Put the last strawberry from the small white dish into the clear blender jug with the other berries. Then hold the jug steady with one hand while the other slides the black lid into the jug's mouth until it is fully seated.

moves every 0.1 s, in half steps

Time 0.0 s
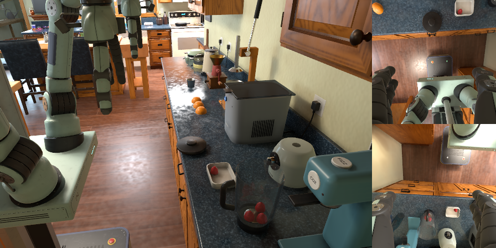C528 R457551386500600500486500599152t500408677i515590678m485590678e377518374 L452549495500600500514500401152t500592677i515409678m485409678e377516525

hold
R505506506500506500500t500504500i500497500m500497500
R516514515500514500500t500507500i500493500m500493500
R528526528500526500500t500510500i500490500m500490500
R539536537500536500500t500510500i500490500m500490500
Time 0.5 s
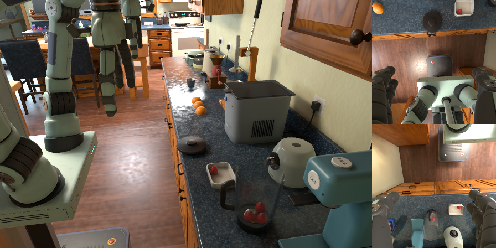C528 R461555390500600500501500600141t500417677i515581679m485581679e380518374 L452549495500600500514500401152t500592677i515409678m485409678e377516525

R546542545500540500500t500509500i500490500m500490500
R549544548500542500500t500507499i500490499m500490499
R550546549501546499500t500506499i500490499m500490499
R549548550501548499500t500506500i500490500m500490500
R550548552501548499500t500507500i500490500m500490500
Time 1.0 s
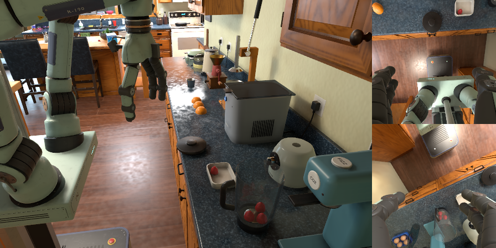C528 R474568403499600500541500591114t500429677i515565678m485565678e393521374 L452549495500600500514500401152t500592677i515409678m485409678e377516525

R553548552500548497500t500508500i500489500m500489500
R556550552500548497500t500508500i500488500m500488500
R554550553501550499500t500508500i500488500m500488500
R554550553501550499500t500508500i500489500m500489500
R557550554501550499500t500509500i500489500m500489500
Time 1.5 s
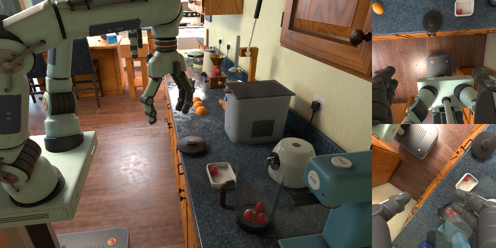C528 R489581417499600500577501564084t500441677i515548678m485548678e409525378 L452549495500600500514500401152t500592677i515409678m485409678e377516525

R557550554501550499500t500509500i500489500m500489500
R554552553501552499500t500509500i500488500m500488500
R556552552500552497500t500509500i500488500m500488500
R556552552500550497500t500510500i500495500m500495500
R554552553501550499500t500511500i500495500m500495500
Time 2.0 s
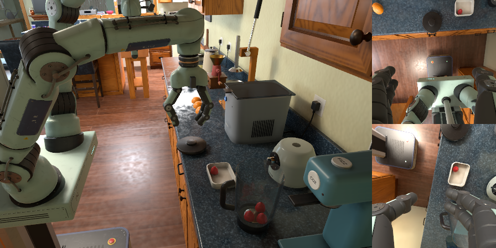C528 R504595431500600500598500521055t500456677i515534678m485534678e426533387 L452549495500600500514500401152t500592677i515409678m485409678e377516525

R553554552501552499500t500511500e558538534
R550560546499552499500t500503500i500499500m500499500
R548564543499552499500t500507498i500492498m500492498
R543568542501554499500t500502500i500499500m500499500
R539574537501554499500t500504500
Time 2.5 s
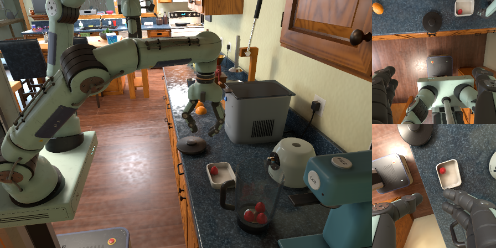C528 R517613444499600500596501472041t500465676i515528677m485528677e440543397 L452549495500600500514500401152t500592677i515409678m485409678e377516525

R534578531500552497500t500503500i500499500m500499500
R529582525500552497500t500511497i500492498m500492498
R524584524501552499500t500501500i500501500m500501500
R522586521501552499500t500499501
R519586518501550499500t500496502e528536507
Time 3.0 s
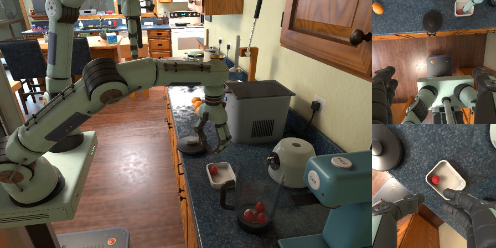C528 R524635451499600500572500431037t500469676i515529678m485529678e449553404 L452549495500600500514500401152t500592677i515409678m485409678e377516525

R518582516501546499500e525536507
R515566513500538497500e521532508
R509546510499528499500e514522509
R505526506500516500500
R503510503501506499500
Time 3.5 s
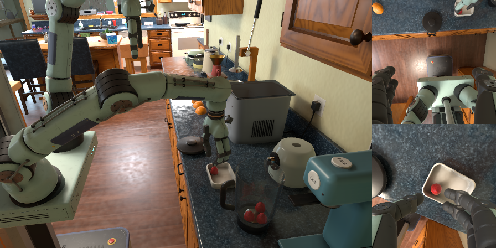C528 R527649454499600500552500414039t500468677i515530678m485530678e454561406 L452549495500600500514500401152t500592677i515409678m485409678e377516525

hold
hold
R500502500
R503516497500496500500t500504500i500497500m500497500
R504532496500492500500t500505500i500496500m500496500
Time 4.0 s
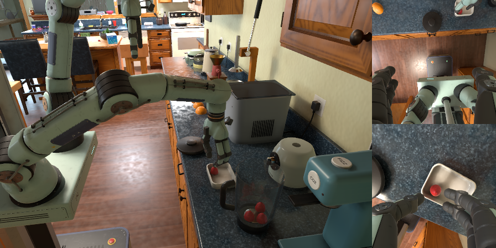C528 R527651453500600500553500415036t500470677i515529678m485529678e454561406 L452549495500600500514500401152t500592677i515409678m485409678e377516525

R504542496500488500500t500505500
R504540496500488500500t500502499i500499500m500499500
R504530496t500504499i500497500m500497500
R504522496500498500500t500501500i500498500m500498500
R503520494t500502500i500499500m500499500
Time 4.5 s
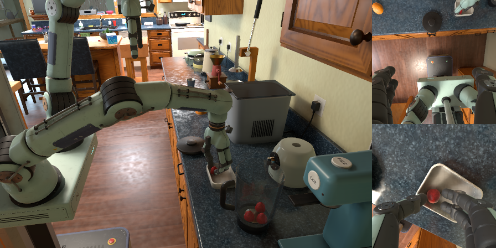C528 R528660452500600500559500419027t500475676i515525678m485525678e457566405 L452549495500600500514500401152t500592677i515409678m485409678e377516525

R503518494t500499501
R505516493
R505514493
hold
R501504499
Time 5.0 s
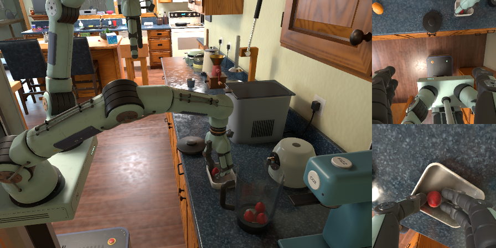C528 R529663451500600500559500419028t500474677i515525678m485525678e458568405 L452549495500600500514500401152t500592677i515409678m485409678e377516525

Rt500502500i500499501m500499501
Rt500506500i500496501m500496501
hold
Rt500502500i500494500m500498500
Rt500500499i500494499m500499499
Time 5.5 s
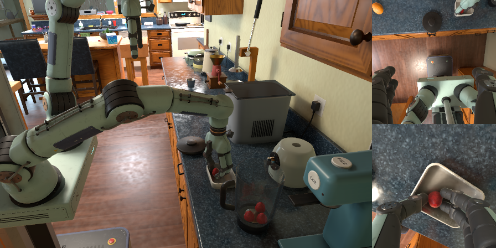C528 R529663451500600500559500419023t500477677i515521679m485523679e458568405 L452549495500600500514500401152t500592677i515409678m485409678e377516525

Rt500505498i500497498m500496498
Rt500507498m500495499
Ri500499499m500496499
Ri500498499
Rt500504499
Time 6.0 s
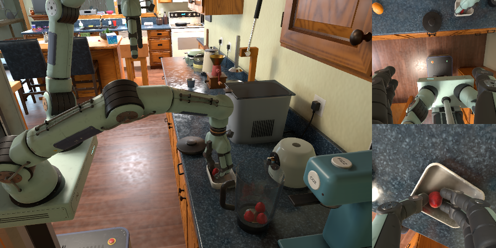C528 R529663451500600500559500419021t500478677i515521678m485523678e458568405 L452549495500600500514500401152t500592677i515409678m485409678e377516525

Ri500497499
hold
hold
R500482500 L513514502501504499500t500496500i500504500m500504500
R499464499 L527532505500508497500t500493500i500507500m500507500
R500448497501500499500 L542554508500512494500t500490500i500509500m500509500
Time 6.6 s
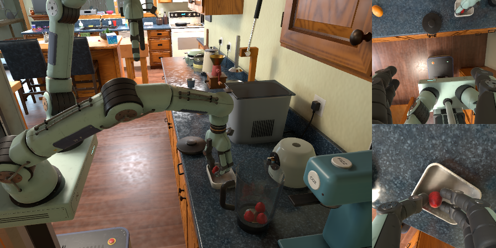C528 R529660451500600500559500419021t500478677i515521678m485522678e457566405 L455553495501600500511500401151t500588677i515414678m485414678e377516525

R503438492 L553568511503516492500t500490500i500510500m500510500
R506422483503500494500 L559576508503520489500t500491500i500510500m500510500
R511412474506500492500e476462471 L562580509502520485500t500493500i500510500m500510500
R511408468506500492500e475464466 L558580510502522482500t500494500i500510500m500510500
R510408466506500492500 L556580511502522479500t500494500i500511500m500511500
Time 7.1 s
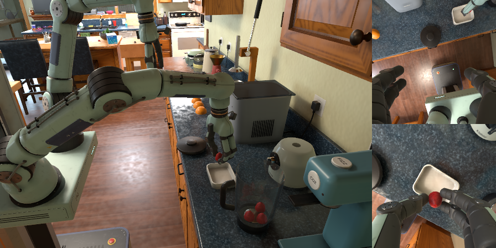C528 R531639445506600504559500419021t500478677i515521678m485522678e451557399 L470573498511599502494503400122t500574677i515430678m485430678e380517527

R512408465506500492500 L555582510503522476500t500494500i500511500m500511500
R514410462506500492500 L552580509501522475500t500493500i500511500m500511500
R518416454508500490500 L546576509500520473500t500492500i500511500m500511500
R521424443508500490500 L542574510500520473500t500492500i500511500m500511500
R526438430506500492500 L538572509498520472500t500492500i500511500m500511500
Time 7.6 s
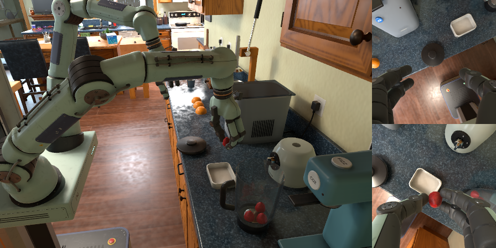C528 R536616434514598510559500419021t500478677i515521678m485522678e444549392 L484594501532595500476508403094t500563677i515446678m485447678e379518531

R531454421505500493500 L535570506497520470500t500491500i500511500m500511500
R535470414503500494500 L534570507497520470500t500491500i500505500m500505500
R534484410504500496500 L529568508496520471500t500491500i500504500m500504500
R535496408504500496500 L525564507494520470500t500491500
R535502411502500496500e517530468 L522560507493520471500t500499499
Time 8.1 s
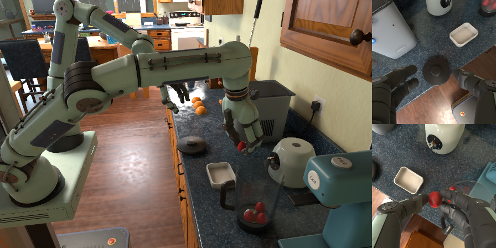C528 R545608411519597515559501419021t500478677i515521678m485522678e445551384 L493612502554584489461513409071t500550677i515456678m485456678e379518536

R533502418502500496500e518534473 L520558507493518471500t500491498i500510498m500510498
R530504424502500496500e519534480 L518558508493518471500t500498500i500501500m500501500
R524502437502500496500e516528488 L515556505491518473500t500497500i500501500m500501500
R518502457 L513554505490518474500t500499501i500496501m500496501
R510500478 L510554505489518473500
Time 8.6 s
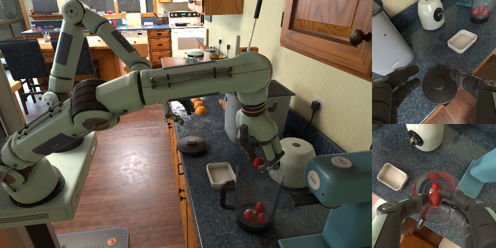C528 R552609393522596516559500419021t500478677i515521678m485522678e449560380 L498627503569568474451518415063t500545677i515459678m485459678e386522540

L508554506489516473500t500499500i500498500m500498500e557532530
L508552506487516471500
R500498500 L507552505486516472500
L504552502486518472500
L503548503486518472500
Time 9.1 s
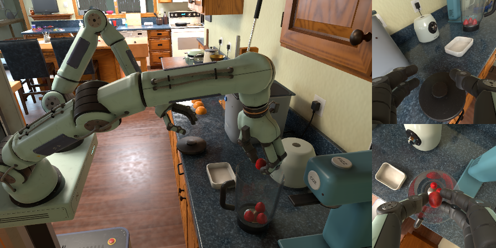C528 R552609392522596516559500419021t500478677i515521678m485522678e450560380 L501640504578545457443522421064t500544677i515457678m485457678e403533548

L501540501485514478500
L501528501488510484500
L500514500493506490500
L500506500
hold
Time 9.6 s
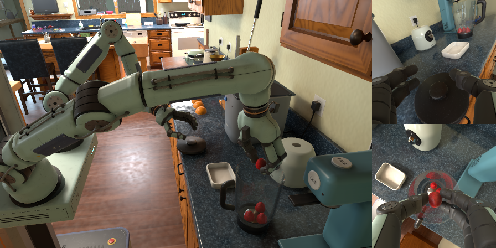C528 R552609392522596516559500419021t500478677i515521678m485522678e450560380 L501647504579531447440523424064t500544677i515457678m485457678e414543555

L500500500
hold
R503512503 L501510499
R507528507 L506524495
R511540509 L510532493
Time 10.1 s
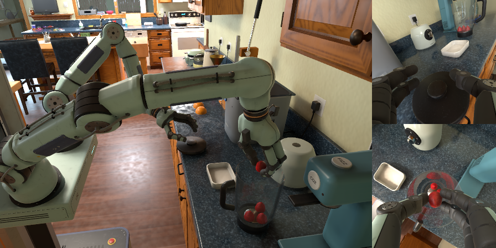C528 R553613393522596516559500419021t500478677i515521678m485522678e450561380 L502650503579531447440523424064t500544677i515457678m485457678e416545555

R511544509 L512534495
R508542509 L506530497e529526496
R508538509 L501526499e523520495
R508532506 L501520499e516518499
R507528505i500498500 L500518500e511516501
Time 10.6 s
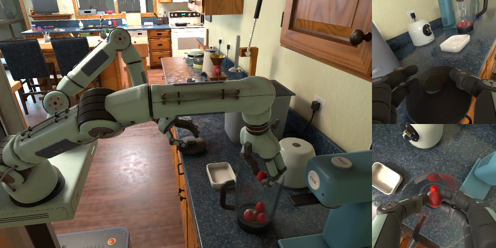C528 R556623395522596516559500419021t500478677i515521678m485522678e452564379 L503657502579531447440523424064t500544677i515457678m485457678e422551554

R503516503t500502500i500499500m500498500 L499512501
R501506501t500499500i500501500m500501500
L500500500
Rt500499500m500501500
Rt500499500i500501500m500501500
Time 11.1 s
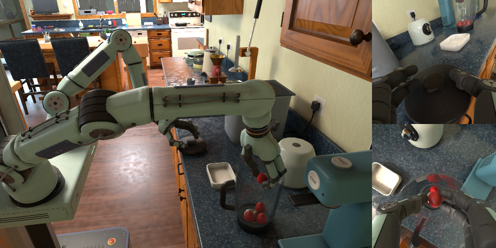C528 R556625395522596516559500419024t500477677i515522678m485524679e452565379 L503658502579531447440523424064t500544677i515457678m485457678e423553554

Rt500498500i500502500m500502500
Rt500497500i500504500m500503500
Rt500496500i500503500
Rm500501500
Rt500499500
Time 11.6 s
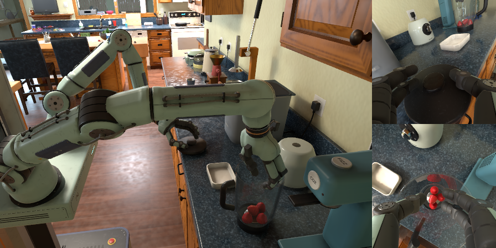C528 R556625395522596516559500419031t500473676i515526678m485526678e452565379 L503658502579531447440523424064t500544677i515457678m485457678e423553554

Rt500500499
Rm500499499
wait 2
R496484496 L497500500i500501500m500501500
R490464492 L496500501t500496500i500504500m500504500
R482440489 Lt500495500i500505500m500505500
R474430486501500499500t500498500i500502500m500503500 L499502501t500495500i500505500m500505500
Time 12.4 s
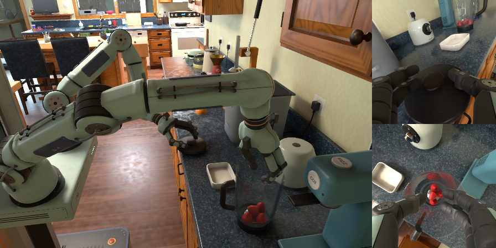C528 R553616393522596516559500419031t500472676i515526678m485526678e450562379 L503658503579531447440523424057t500540677i515461678m485461678e423553554

R474446486503500497500t500494500i500506500m500506500 Lt500495500i500505500m500505500
R475472488506500495500t500493500i500507500m500508500 L499502499t500495500i500505500m500505500
R476488489506500492500 L499504499t500495500i500505500m500500499
R476490489506500492500m500503500 Lt500495500i500505500m500499500
R476490492506500492500 L500504500t500495500i500505500
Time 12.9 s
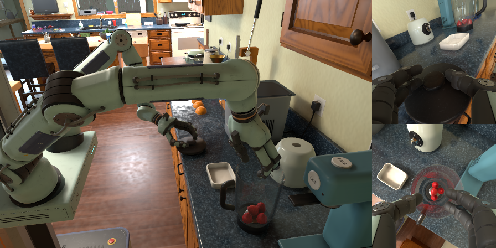C528 R547609390528594520559500419045t500465676i515533678m485533678e440552371 L502659502579531447440523424045t500533677i515468678m485463678e423553555

R476492492506500492500 L501504501t500495500i500505500
R473494492506500492500 L501504501t500501500i500505500
R471496492508500490500 Lt500501500i500505500
R469498490509500489500e448476461 L501506501i500505500
R469500487509500489500 Li500505500
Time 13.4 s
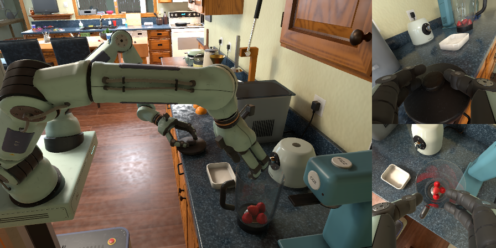C528 R540608388537589526558499419045t500465676i515533678m485533678e427544362 L503659502579531447440523424040t500532676i515476678m485462678e424554555

R469502487510500491500 Li500505500
R468502489509500489500 Li500505500
R464500487509500489500 Li500505500
R461500487510500488500 Li500505500
R460502485510500488500 Li500505500
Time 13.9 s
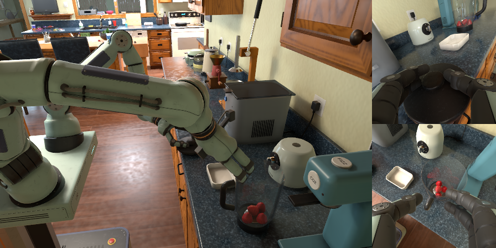C528 R530608385547582533558500419045t500465676i515533678m485533678e412537356 L503659502579531447440523424036t500531676i515483678m485462678e424554555

R462502486509498486500 Li500505500
R467502487510498488500 Li500505500
R469504490509500489500 Li500506500
R472506490508500490500 Li500506500
R472506490508500490500 Li500502500
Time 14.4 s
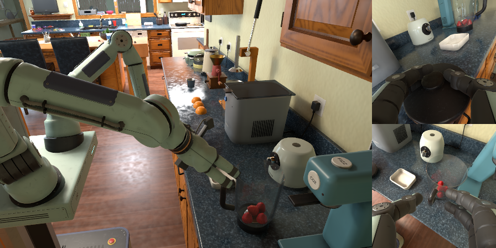C528 R522609382555574539558500419045t500465676i515533678m485533678e399533353 L503659502579531447440523424032t500531676i515491678m485462678e424554555

R473508492509498489500 Lt500490497i500507496m500509498
R476514492509498489500 Lt500478493i500514493m500518496
R480522493509500489500 Lt500471488i500519489m500525493
R485526495509500489500 Lt500474489i500514492
R485528495509500489500e482524460 Lt500476490i500508496m500530492
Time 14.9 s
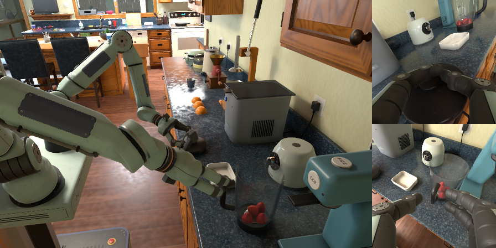C528 R516614380562564545559500419045t500465676i515533678m485533678e392533349 L503660502579531447440523424017t500523674i515509668m485459678e424554555

R486530494509500489500e482532451 Lt500479492i500502500m500533491
R490538495510500488500e488542443
R496546498510498488500e495556432
R499550499510500488500
R499550499509500486500
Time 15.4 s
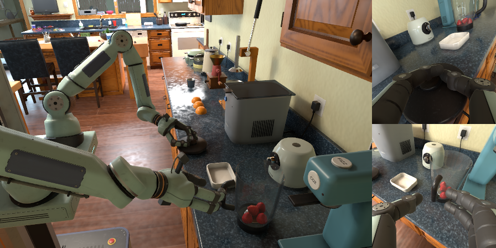C528 R515625379569553550559500419045t500465676i515533678m485533678e389545333 L503660502579531447440524424016t500523674i515510669m485459678e424554555

R499546501508500488500
R500538500506500492500
R500522500504500496500
hold
hold
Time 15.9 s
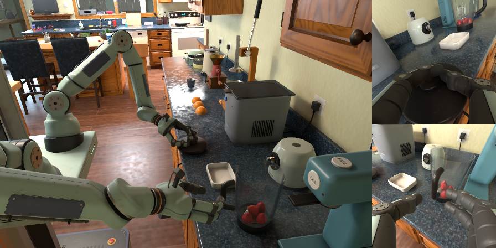C528 R515631379571547552559500419045t500465676i515533678m485533678e388559322 L503660502579531447440524424016t500523674i515510669m485459678e424554555

hold
R511506506 L500486500
R521514514 L500470500
R525516518 L503456494
R525518518 L506450486t500484495i500498502m500530493
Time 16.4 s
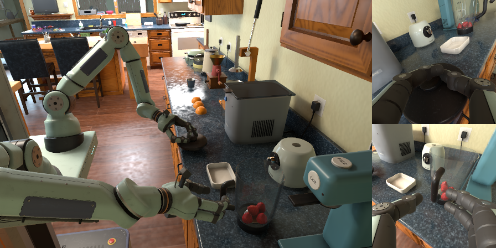C528 R519634382571547552559500419045t500465676i515533678m485533678e392561322 L503653502579531447440523424017t500524674i515510669m485459678e420550554

R527518518 L514446468t500485495m500529493
R529518520 L522444447t500482493i500500501m500531491e483464461
R526516517 L529440433t500478491i500503498m500533491e485464451
R519514515t500501500i500498500m500499500 L532438428
R511508509t500505500i500495500m500496500 L530436426i500503498m500534490
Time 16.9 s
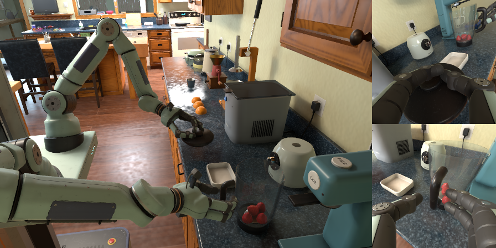C528 R525638387571547552559500419044t500466676i515532678m485533678e401566322 L510638486579531447440523424016t500524675i515510669m485459678e415540545

Ri500495500 L530436426t500478491
Rt500504500i500495500m500496500 L530438426
Rt500504500i500495500m500496500 L532436425
Rt500504500i500495500m500496500 L532436425
Rt500504500i500495500m500496500 L532438425e490482450
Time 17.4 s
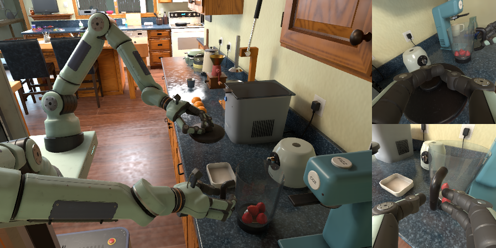C528 R526638387571547552559500419030t500473676i515525678m485527678e401566322 L518621466579531447440523424016t500524675i515511669m485459678e412534534

Rt500504500i500495500m500496500 L532438425
Rt500504500i500495500m500496500 L530440424501500499500
Rt500504500i500495500m500496500 L533446424
Rt500504500i500495500m500496500 L535452419
Rt500504500i500495500m500496500 L536458415
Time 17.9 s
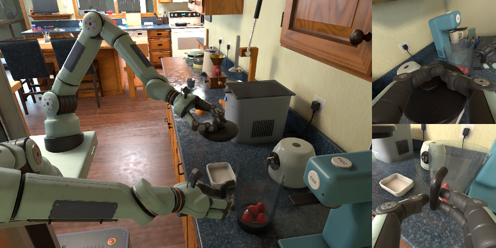C528 R526638387571547552559500419017t500479676i515517678m485521678e401566322 L527606445579532447439523424016t500524675i515511669m485459678e411532521

Rt500504500i500495500m500496500 L537468412
Rt500504500i500495500m500496500 L538478411
Rt500499500i500499499m500496500 L540486410
Rt500501500i500498499m500499500 L538496411e520528415
Rt500512495i500490496m500493497 L535502414e518532416
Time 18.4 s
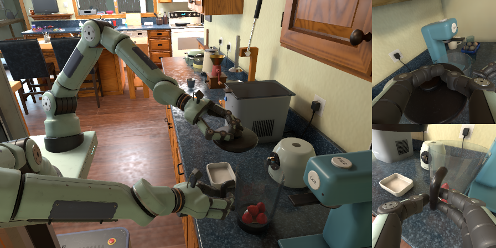C528 R526638387571547552559500419013t500480677i515515678m485518678e401566322 L538602421579532447439523424016t500524675i515511669m485459678e417537502

R499500501t500523490i500482493m500485494 L533504418
Rt500529485i500477489m500479490 L533506424
Rm500479491 L532508428
Ri500477489 L530508432
L528506436
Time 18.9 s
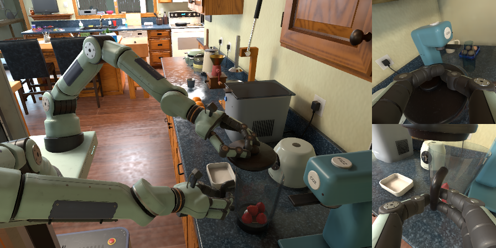C528 R525638387571547552559500419009t500483676i515513678m485517677e401566322 L546604400579532447439524424016t500524675i515511669m485459678e422548484

L527506443
L521504454
L516502467
L508500485
hold
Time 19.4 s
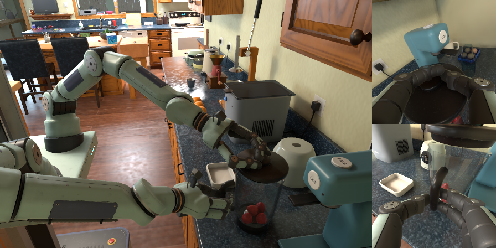C528 R525638387571547552559500419009t500483676i515513678m485517677e401566322 L550605391579531447440524424016t500524675i515511669m485459678e424557474

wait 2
L500500500
hold
L500502500
L499506501
L500510503
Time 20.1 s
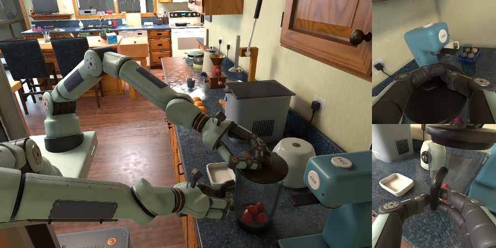C528 R525638387571547552559500419009t500483676i515513678m485517677e401566322 L550606391579531447440524424016t500524675i515511669m485459678e425557474

L500510503t500479492
L499510501
L499512501
L499512501
L499512501
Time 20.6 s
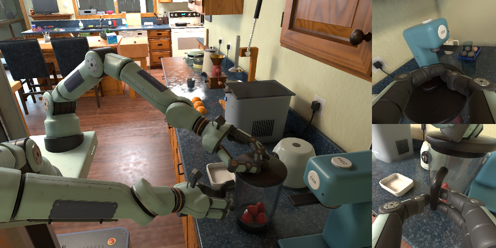C528 R525638387571547552559500419009t500483676i515513678m485517677e401566322 L550609391579531447440524424016t500524675i515511669m485459678e425558474

L500510500
L500510500
L500510500
L499510501
L499510501
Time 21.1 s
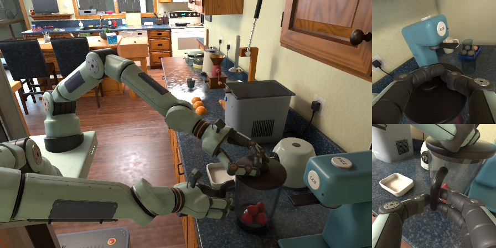C528 R525638387571547552559500419009t500483676i515513678m485517677e401566322 L550611391579531447440524424016t500524675i515511669m485459678e426559474

L499514501
L500498500
hold
hold
hold
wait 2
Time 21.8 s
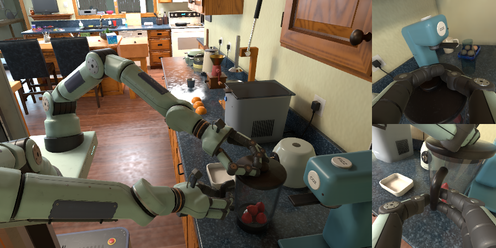C528 R525638387571547552559500419009t500483676i515513678m485517677e401566322 L550611391579531447440524424016t500524675i515511669m485459678e426559474

L499506501
L499514501
L500520500
L501526501
hold
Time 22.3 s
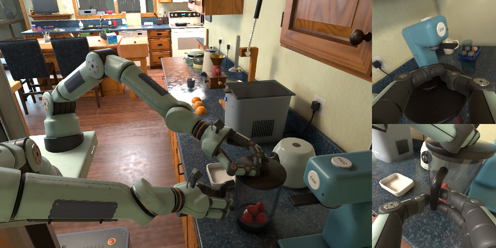C528 R525638387571547552559500419009t500483676i515513678m485517677e402566322 L550611391579530447440524424016t500523675i515511669m485459678e426559474

Rt500526487i500478490m500478491 L501526501m500536489
hold
Lt500476489m500531492
L501524501
L501516501
L503508503t500482493m500525495
L503504503t500494498i500501500m500509499
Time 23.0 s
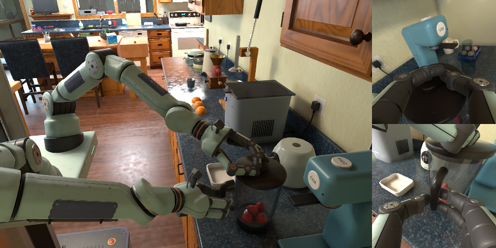C528 R525638387571547552559500419009t500483676i515513678m485517677e401566322 L550611391579530447440524424015t500522674i515511669m485458678e426559474

L501500501t500501500i500499500m500501500
L500498500m500500499
Rt500520491i500483493m500483493 L500496500500500500500t500501500i500499500m500500499
Rt500507497i500494498m500494498 Lt500501500i500498500
Rt500499500i500501500m500501500 L499492501t500503500i500496500m500498500
